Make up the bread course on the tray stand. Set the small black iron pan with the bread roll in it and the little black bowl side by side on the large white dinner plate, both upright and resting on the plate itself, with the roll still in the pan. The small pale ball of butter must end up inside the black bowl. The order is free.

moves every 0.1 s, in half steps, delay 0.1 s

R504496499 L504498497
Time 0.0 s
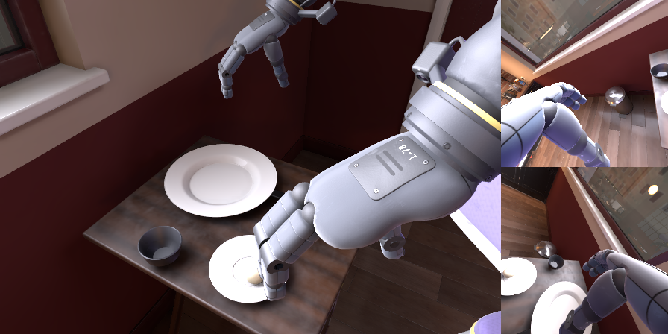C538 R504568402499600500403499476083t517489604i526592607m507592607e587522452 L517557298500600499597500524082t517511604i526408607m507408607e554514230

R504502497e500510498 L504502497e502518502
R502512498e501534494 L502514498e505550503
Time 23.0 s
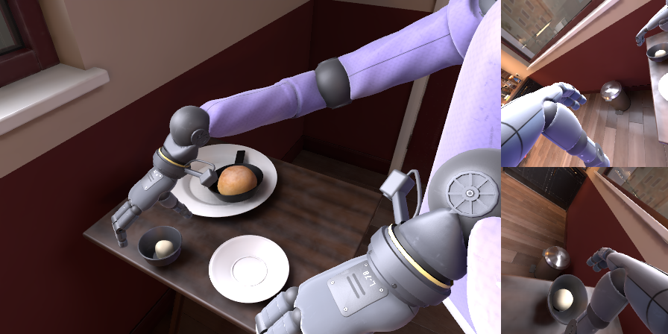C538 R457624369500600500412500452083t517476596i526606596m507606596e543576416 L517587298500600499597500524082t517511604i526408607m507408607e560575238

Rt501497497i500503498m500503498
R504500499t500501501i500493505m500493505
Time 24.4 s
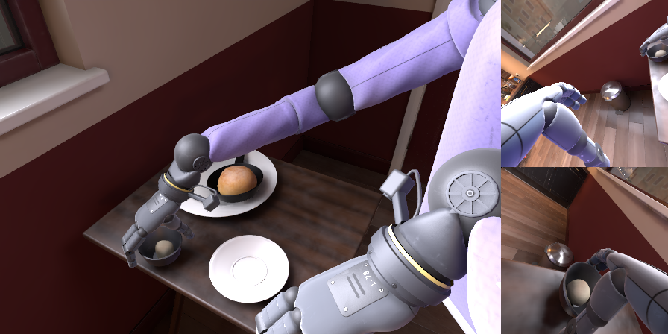C538 R457638369500600500412500452083t517483600i526598603m507598603e543580412 L517587298500600499597500524082t517511604i526408607m507408607e560575238

Rt500504502i500489502m500489502
Rt500493496i500487500m500487500
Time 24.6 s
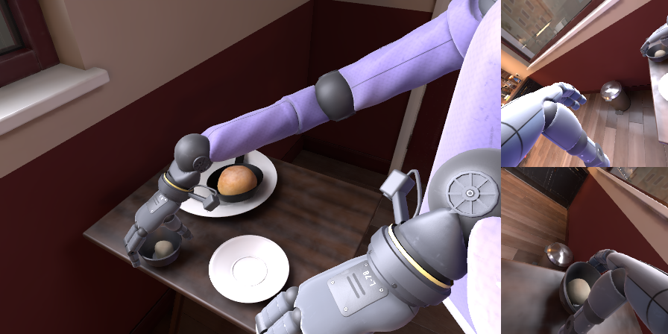C538 R457638369500600500412500452083t517486603i526591606m507591606e543580412 L517587298500600499597500524082t517511604i526408607m507408607e560575238

Rt500506502i500497500m500499500
Rt500515504i500497501m500501500
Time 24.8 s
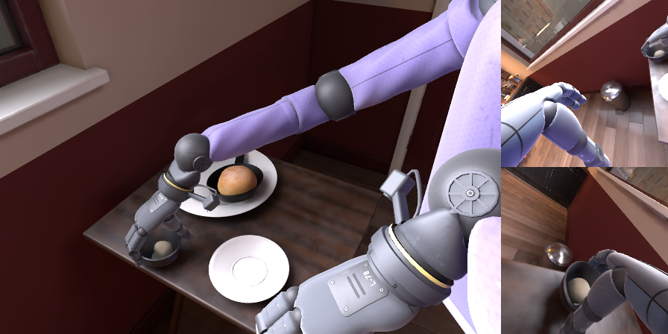C538 R457638369500600500412500452083t517485602i526585606m507585606e543580412 L517587298500600499597500524082t517511604i526408607m507408607e560575238

Rt500523506i500497501m500502501
Rt500518504i500493501m500499501
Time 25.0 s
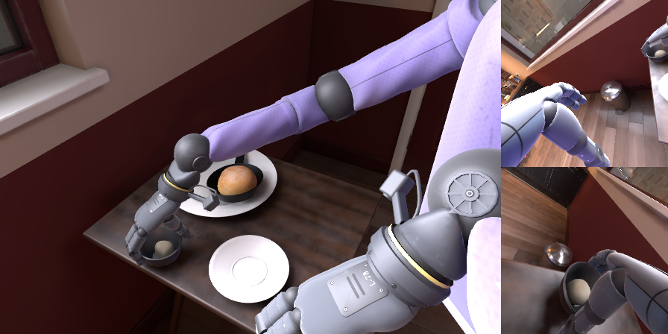C538 R457638369500600500412500452083t517487603i526585606m507585606e543580412 L517587298500600499597500524082t517511604i526408607m507408607e560575238

Rt500515504i500488501m500494501
Rt501513503m500493501
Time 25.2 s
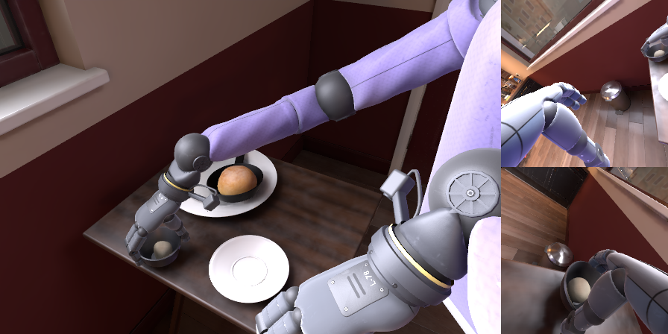C538 R457638369500600500412500452080t517492605i526587607m507587607e543580412 L518587298500600499597500524082t517511604i526408607m507408607e560575238

hold
hold
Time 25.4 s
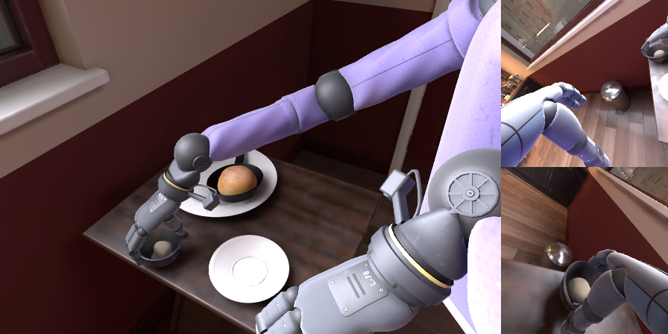C538 R457638369500600500412500452080t516490604i526586607m507586607e543580412 L517587298500600499597500524082t517511604i526408607m507408607e560575238

R502474498
R504446499
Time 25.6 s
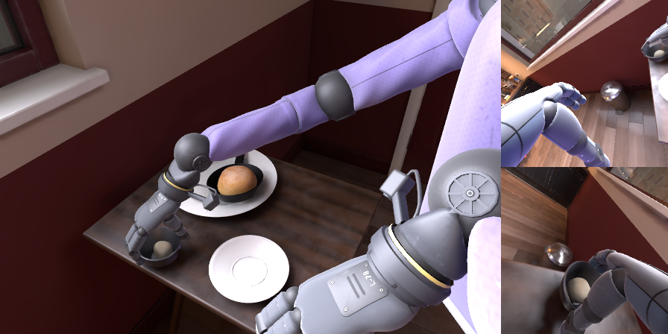C538 R457637369500600500412500452080t517490605i526586607m507586607e543580412 L517587298500600499597500524082t517511604i526408607m507408607e560575238

R505418507500498500500
R507408521e496462539
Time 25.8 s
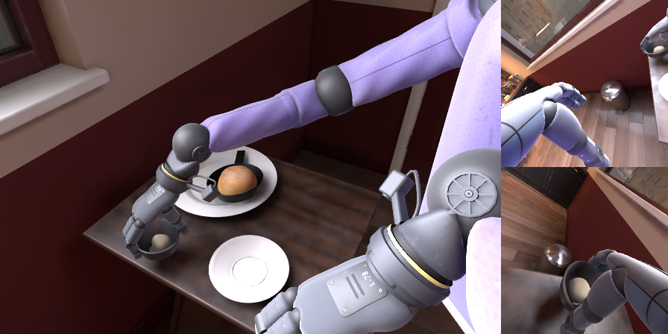C538 R457630369500600500412500452080t517490605i526586607m507586607e543578414 L517587298500600499597500524082t517511604i526408607m507408607e560575238

R514428552500494500500
R521460582500490500500
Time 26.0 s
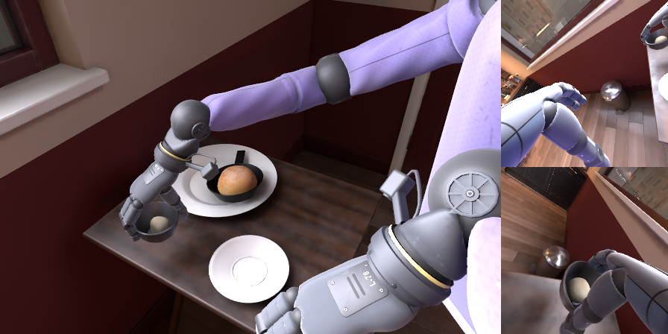C538 R458621373500600500413500451080t517490605i526586607m507586607e543574418 L517587298500600499597500524082t517511604i526408607m507408607e560575238

R525482597500490500500
R525490599500490500500
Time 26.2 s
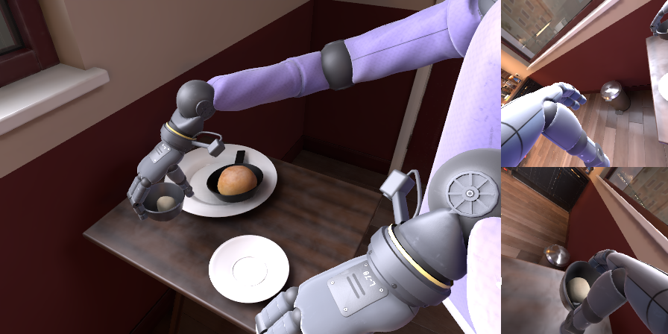C538 R460618381500600500414500448080t517490605i526586607m507586607e546570425 L517587298500600499597500524082t517511604i526408607m507408607e560575238

R526494601500490500500
R523496600500488500500
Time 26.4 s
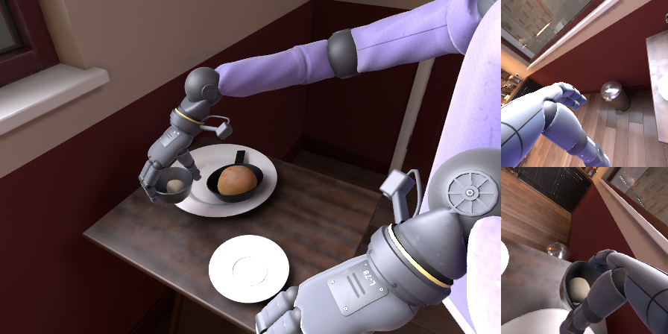C538 R463618395500600500417500444080t517490605i526586607m507586607e550567431 L517587299500600499597500524082t517511604i526408607m507408607e560575238

R524496602500488500500
R526494601500490500500
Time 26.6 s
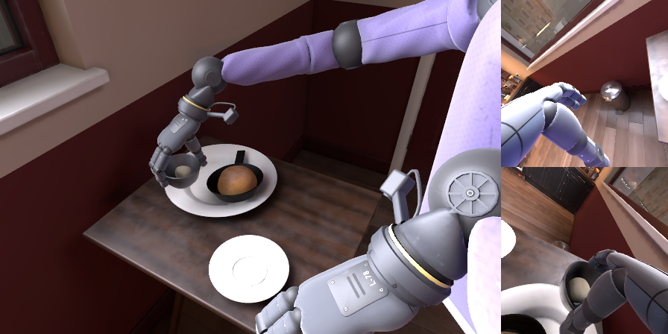C538 R465618406500600500420500440080t517490605i526586607m507586607e554564435 L517587298500600499597500524082t517511604i526408607m507408607e560575238

R525494597500490500500
R522496590500490500500
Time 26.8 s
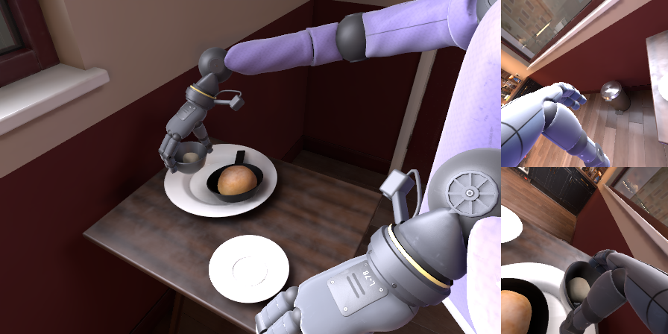C538 R468618418500600500422500437080t517490605i526586607m507586607e556562438 L517587298500600499597500524082t517511604i526408607m507408607e560575238

R517496570500492500500
R513496547500494500500
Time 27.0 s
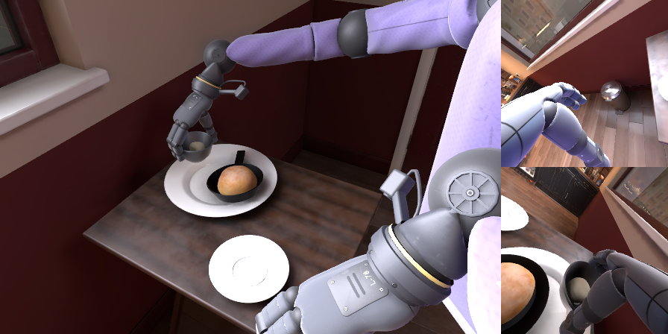C538 R470618427500600500424499435080t517490605i526586607m507586607e558560440 L517587298500600499597500524082t517511604i526408607m507408607e560575238

R510494523
hold
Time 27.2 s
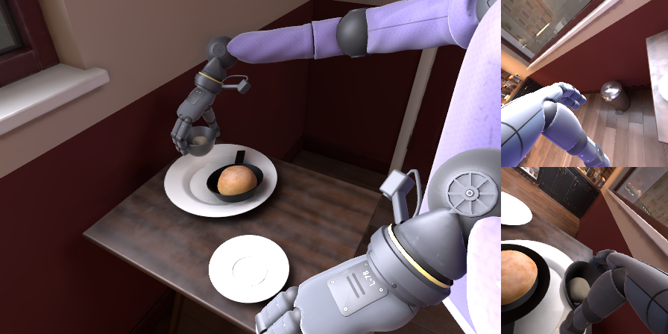C538 R471618431500600499425499433080t517490605i526586607m507586607e558560440 L517587298500600499597500524082t517511604i526408607m507408607e560575238

Rt499514503m500495501
R502496498
R502500498
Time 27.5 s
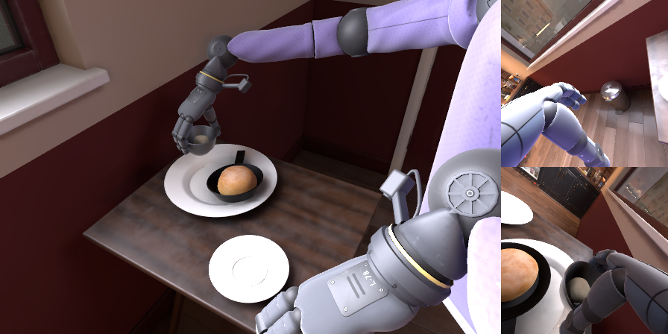C538 R471618432500600500426499433080t517490605i526586607m507586607e558560440 L517587298500600499597500524082t517511604i526408607m507408607e560575238

R502518502
R501536504
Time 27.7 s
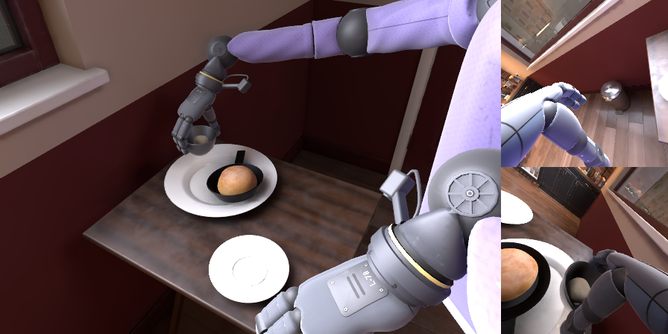C538 R471618432500600500426499433080t516491605i526586607m507586607e558560440 L517587298500600499597500524082t517511604i526408607m507408607e560575238

R500550502
R500556502
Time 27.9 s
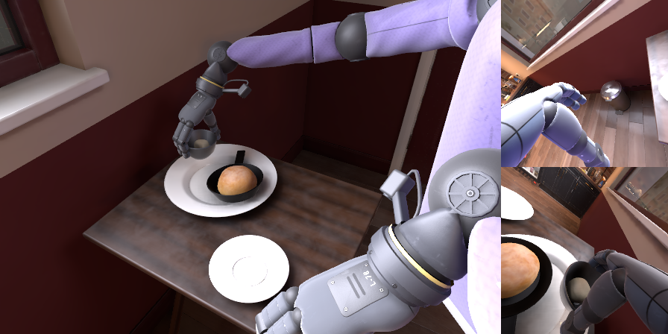C538 R471623432500600499425499433080t516491605i526586607m507586607e557563438 L517587298500600499597500524082t517511604i526408607m507408607e560575238

R502546502
R504532499
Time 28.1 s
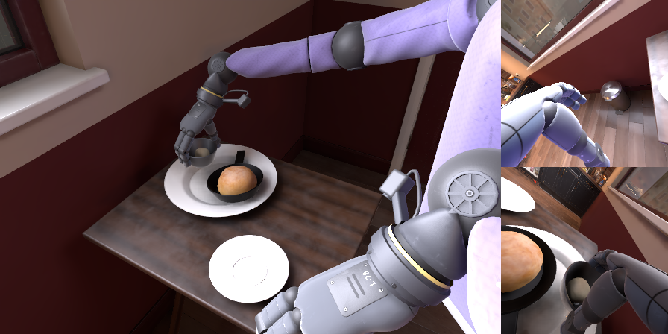C538 R471630433500600499426500433080t516491605i526586607m507586607e555566435 L517587298500600499597500524082t517511604i526408607m507408607e560575238

R504520497
R504516497t500510503i500492501m500496501
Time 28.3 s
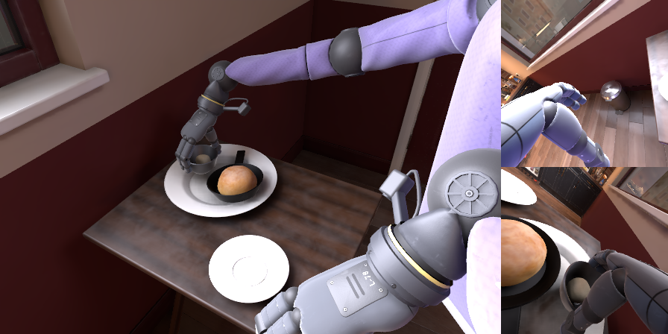C538 R471634433500600500426500433080t516491605i526586607m507586607e554568433 L517587298500600499597500524082t517511604i526408607m507408607e560575238

Rt500503501i500497500m500499500
R504500497t500499499i500501500m500501500
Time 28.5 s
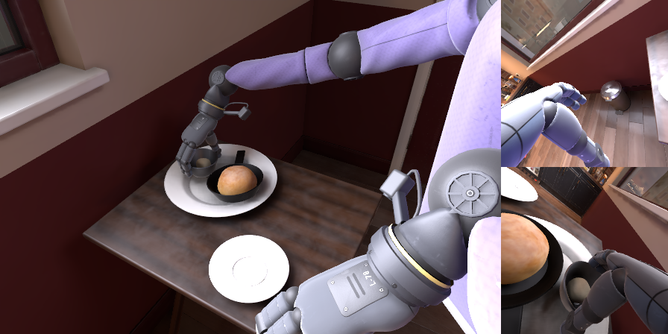C538 R471636433500600500426500433080t516490604i526586607m507586607e553569432 L517587298500600499597500524082t517511604i526408607m507408607e560575238

Rt500497499i500503500m500503500
Rt500496497i500505500m500505500
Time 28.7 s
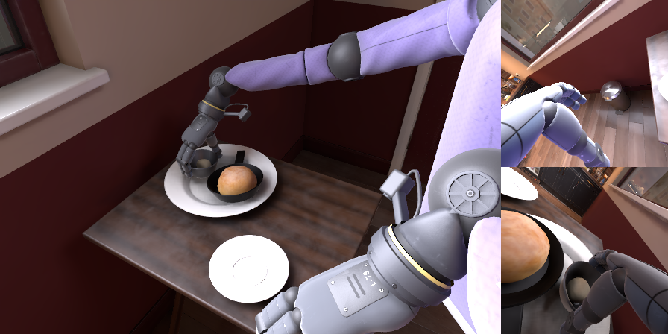C538 R471636433500600500426500433083t516488604i526587606m507587606e553569432 L517587298500600499597500524082t517511604i526408607m507408607e560575238

Rt499491495i500512496m500510497
Rt498491494i500513495
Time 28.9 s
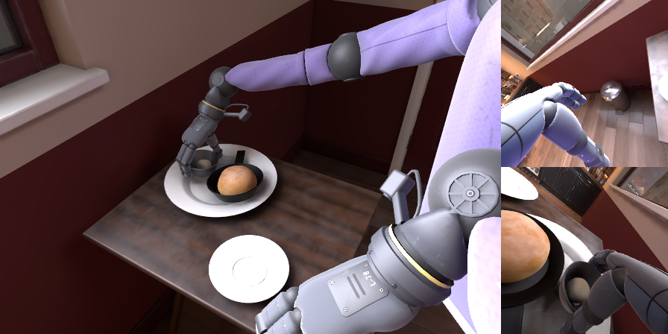C538 R471637433500600500426500433083t516486603i526589607m507589607e553569432 L517587298500600499597500524082t517511604i526408607m507408607e560575238

Rt500497498i500507497
Rt500502501i500502499
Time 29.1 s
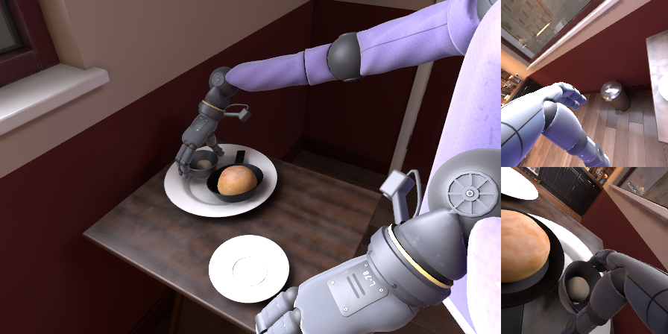C538 R471637433500600500426500433083t516481600i526596604m507596604e553569432 L517587298500600499597500524082t517511604i526408607m507408607e560575238

Rt501503502
hold
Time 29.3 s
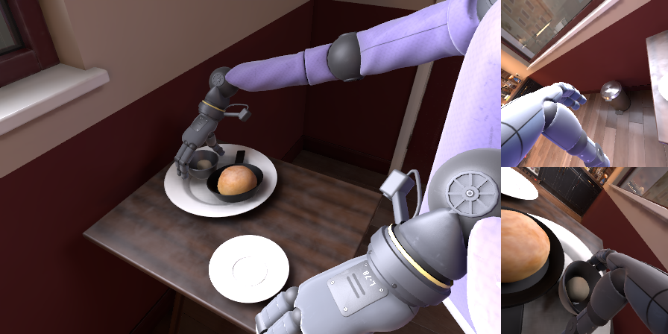C538 R471637433500600500425500433083t516481600i526598603m507598603e553569432 L517587298500600499597500524082t517511604i526408607m507408607e560575238

Rt502501501
hold
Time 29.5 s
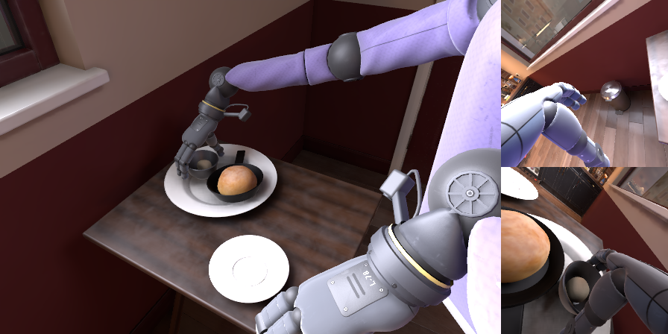C538 R471637433500600500425500433083t516482601i526598603m507598603e553569432 L517587298500600499597500524082t517511604i526408607m507408607e560575238

Rt500501500
hold
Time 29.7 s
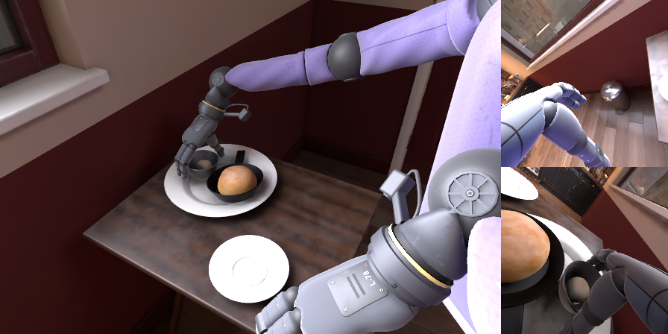C538 R471637433500600500426500433083t517483601i526598603m507598603e553569432 L517587298500600499597500524082t517511604i526408607m507408607e560575238

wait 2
R504474497
R504450497
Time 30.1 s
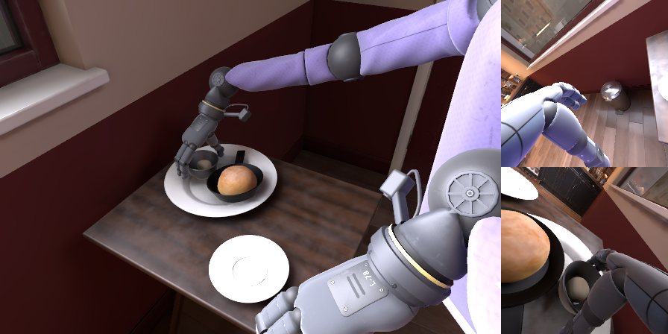C538 R471637433500600500426500433083t517483601i526598603m507598603e553569432 L517587298500600499597500524082t517511604i526408607m507408607e560575238

R506426499
R510412497e520454539
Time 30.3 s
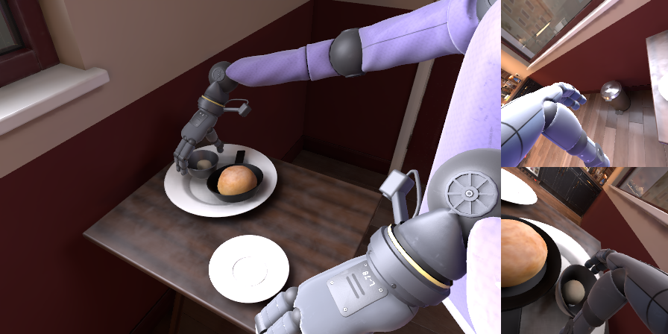C538 R471632433500600500425500433083t517483601i526598603m507598603e555567434 L517587298500600499597500524082t517511604i526408607m507408607e560575238

R521408491
R536412484
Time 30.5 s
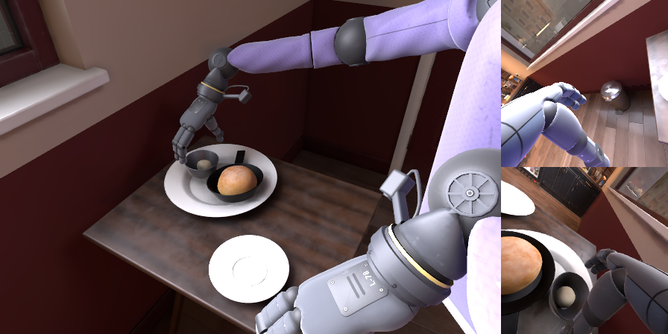C538 R472622433500600500425500433083t517483601i526598603m507598603e558562439 L517587298500600499597500524082t517511604i526408607m507408607e560575238

R547424479500500500500
R551436476e537394541
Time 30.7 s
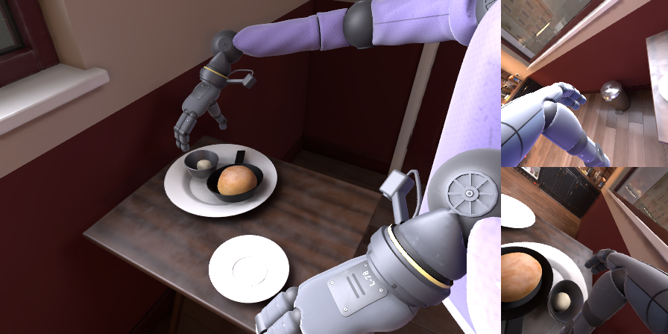C538 R475613431499600500425500433083t517483601i526598603m507598603e563555445 L517587298500600499597500524082t517511604i526408607m507408607e560575238

R545452477
R536466482
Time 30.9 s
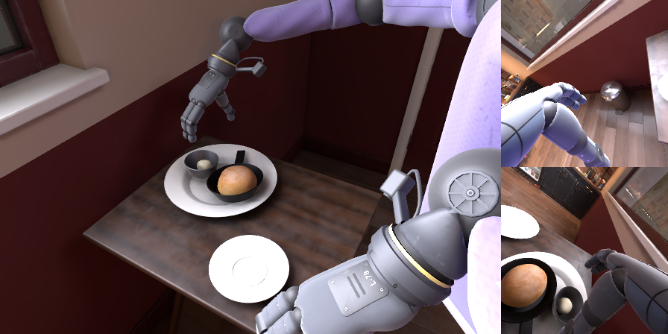C538 R480606429499600500425500433083t517483601i526598603m507598603e567543449 L518587299500600499597500524082t517511604i526408607m507408607e560575238

R521480491
R510490497
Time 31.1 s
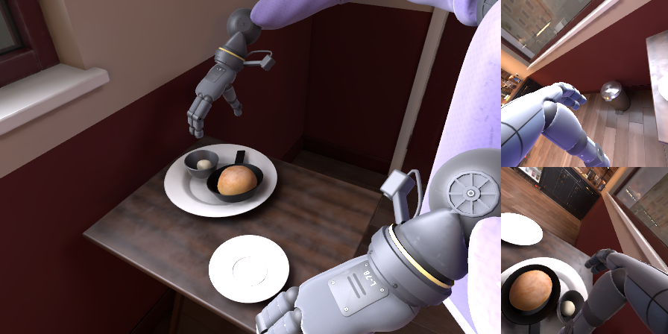C538 R484602427499600500425500433083t517483601i526598603m507598603e567530451 L518587298500600499597500524082t517511604i526408607m507408607e560575238

hold
hold
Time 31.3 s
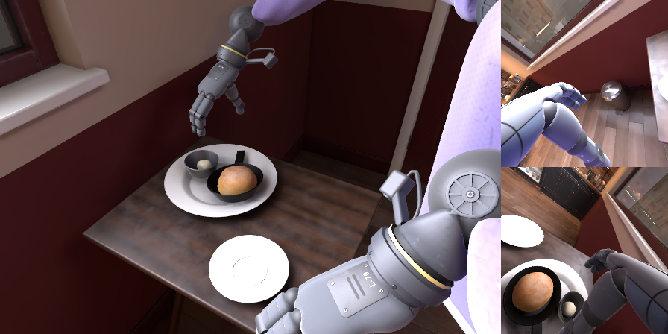C538 R484601426499600500425500433083t517483601i526598603m507598603e567527450 L517587298500600499597500524082t517511604i526408607m507408607e560575238

hold
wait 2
R506496501
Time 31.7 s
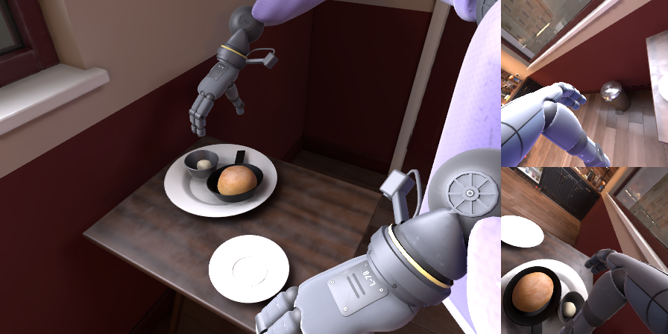C538 R484601426499600500425499433083t517483601i526598603m507598603e567527450 L517587298500600499597500524082t517511604i526408607m507408607e560575238

hold
hold
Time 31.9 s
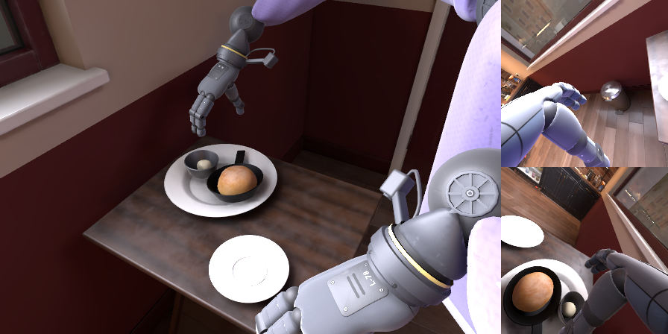C538 R485601426499600500425499433083t517483601i526598603m507598603e567527450 L517587298500600499597500524082t517511604i526408607m507408607e560575238

hold
hold
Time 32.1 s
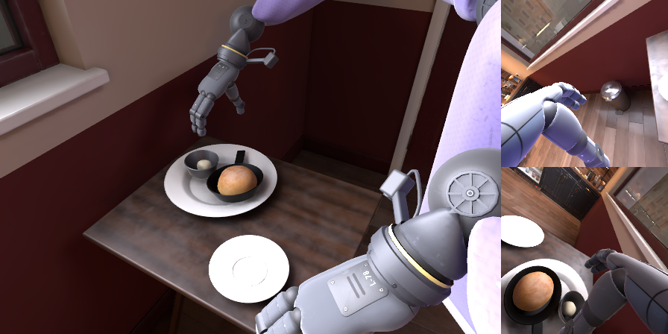C538 R485601426499600500425499433083t517483601i526598603m507598603e567527450 L517587298500600499597500524082t517511604i526408607m507408607e560575238

hold
hold
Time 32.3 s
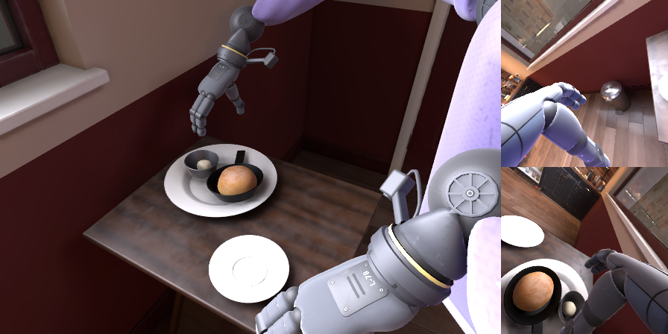C538 R485601426499600500425499433083t517483601i526598603m507598603e567527450 L517587298500600499597500524082t517511604i526408607m507408607e560575238

hold
hold
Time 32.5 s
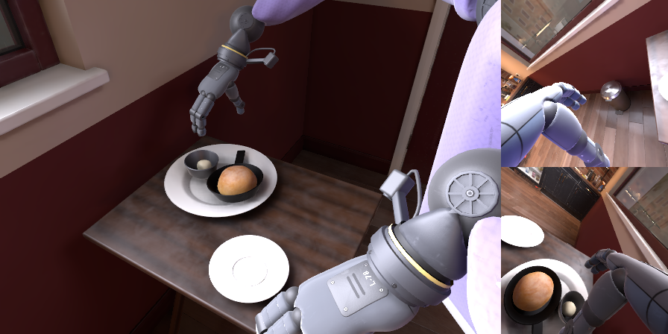C538 R485601426499600500425499433083t517483601i526598603m507598603e567527450 L517587298500600499597500524082t517511604i526408607m507408607e560575238

hold
hold
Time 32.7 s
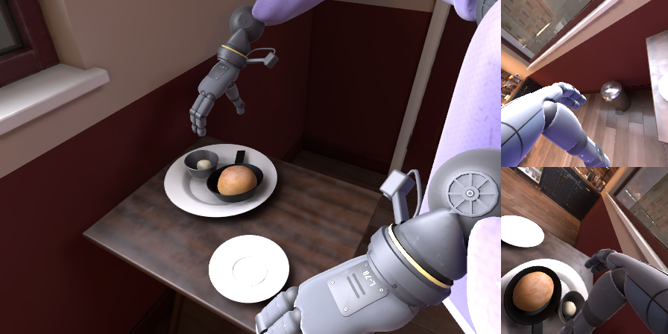C538 R485601426499600500425499433083t517483601i526598603m507598603e567527450 L517587298500600499597500524082t517511604i526408607m507408607e560575238

done
